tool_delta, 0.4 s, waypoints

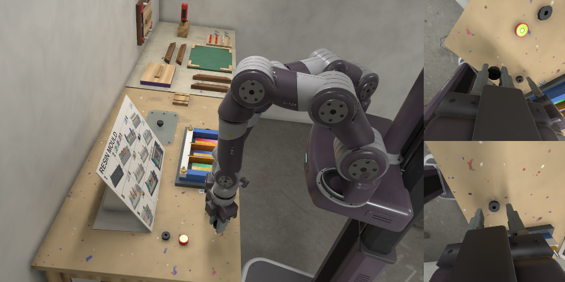R 110 873 749, 0 100 1, -100 0 6, 49. L 105 813 615, 0 100 0, -53 0 85, 27. Base. Camera 922, 7 62 78, 99 -11 0

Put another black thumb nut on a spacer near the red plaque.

R500500509500501499500 L500501500500500500473 B500500500
